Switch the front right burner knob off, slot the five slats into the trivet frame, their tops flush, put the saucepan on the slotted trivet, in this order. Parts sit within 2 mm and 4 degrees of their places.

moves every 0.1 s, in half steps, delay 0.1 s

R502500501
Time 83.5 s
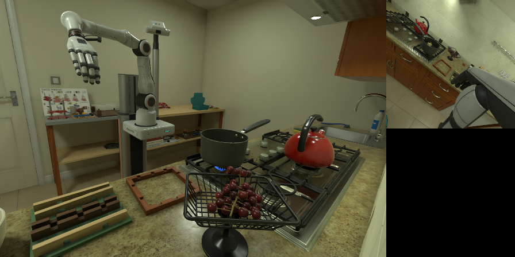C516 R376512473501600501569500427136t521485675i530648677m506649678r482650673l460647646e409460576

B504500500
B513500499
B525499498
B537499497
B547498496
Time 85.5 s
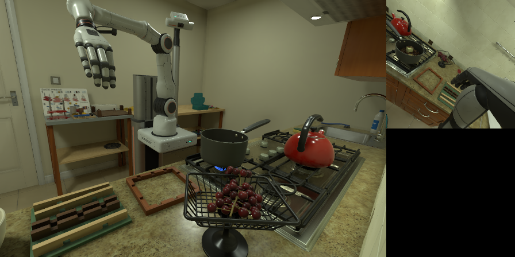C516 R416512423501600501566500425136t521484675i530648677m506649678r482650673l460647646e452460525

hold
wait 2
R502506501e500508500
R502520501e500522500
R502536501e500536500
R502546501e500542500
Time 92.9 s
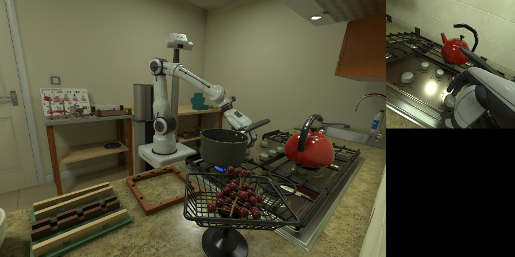C516 R570583482519597517567500426058t521527677i533606678m509606678r486557594l470556584e446490537

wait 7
R498498499
hold
hold
R504504484
R510510470501500498500
R511518468
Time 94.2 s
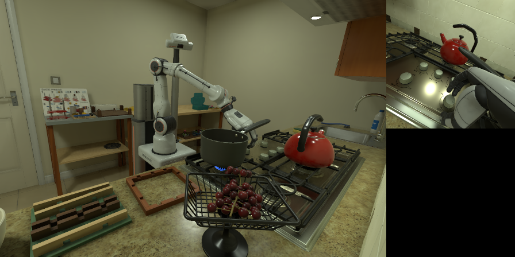C516 R571584480519597517567500426058t521527677i533606678m509606678r486557594l470556584e446490537

R508524475
R505526487
R500524496
R498514499
R498504499
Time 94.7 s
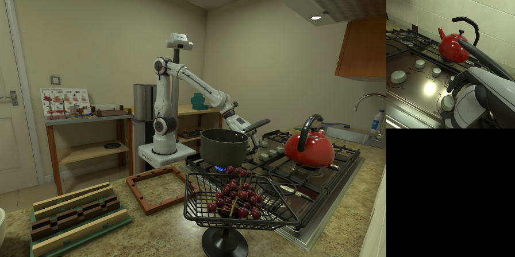C516 R573590476519596518567500426058t521527677i533606678m509606678r486557594l470556584e453490533

hold
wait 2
Rt500506500i500495500m500494500
Rt500511500i500489500m500489500
Rt500512500i500489500m500488500
Rt500502500i500498500m501500500
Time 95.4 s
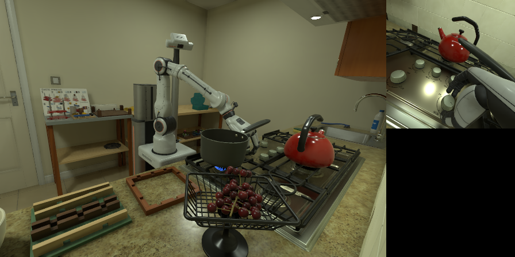C516 R573591476520596518567500426047t521532677i533601678m509600678r486557594l470556584e453490533

Rt501509498i500497499m500496498r500500498l500500499
Rt502521494i499491497m500490496r500500496l501500496
Rt503535489i498482496m499481494r500500496
Rt504536487i498482495m499481493r500500496l501501496
Rt504537487i498482495m499480493r500500496l501501496
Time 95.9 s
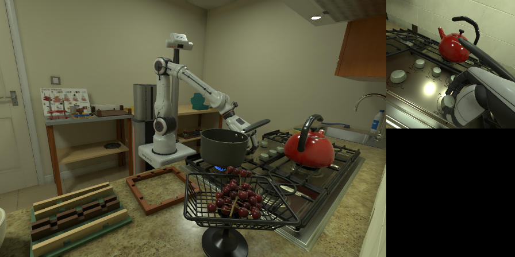C516 R573591476520597517567500426031t522541676i533593677m509594677r486557590l470556581e453490533

Rr500500496
Rt503535488i498484495m499481493r500501496l500501497
Rt503532490i498486496m500483494r500501496l500501497
Rt503528491i498488497m500485495r500501496l500501497
R498500499502506501500t502524493i498490497m500487495r499501496l500501497
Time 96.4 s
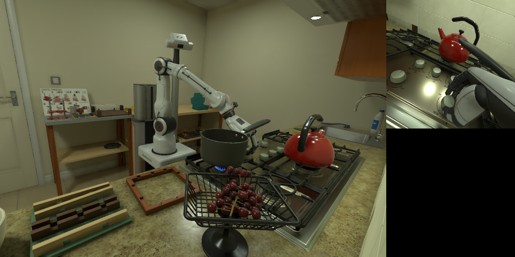C516 R573590476520597517567500426031t521541676i534592677m508594678r486557584l470558576e453490533

R497500501502514501500t502521494i498491498m500488496
R497500503500522500500t502520495m500489496r499502498l500501498
R498500506500528500500t502519495i498492498
R498500506502532501500t502518495r500502499
R498502506502534501500t503517495r500502499
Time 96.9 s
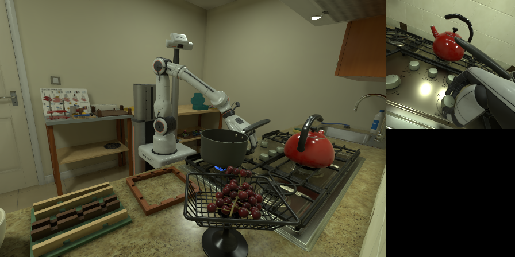C516 R573590476523596514552500415032t521541676i534593678m509595678r486559580l469559572e451490534

R498502506502542501500
R497502507501548503500t503518495m499488496
R497502507501552503500t503519495i499491498
R497502507502554501500t503520494i499490497m499487495
R497502507502554501500
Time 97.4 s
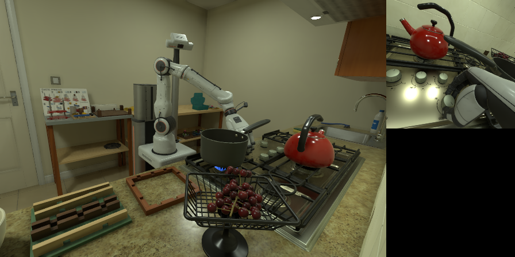C516 R573590476527596503512499401032t521541676i534593678m509595678r486561579l469559572e457489531

R499502508501554503500i498490497
R499502508503554503500
R499504508504556502500t503521494i498489497m500486495
R499504508502554501500t503522494
R499504508504554502500
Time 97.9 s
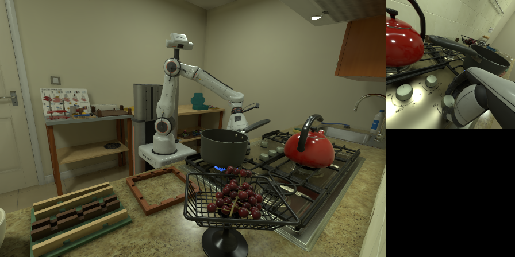C516 R573590476525596488460499408032t522541676i534593678m509595678r486561579l469559572e473491529

R500504506504556502500
R500504506504554502500
R500504506504554502500
R500504506502556501500
R500504506503554499500
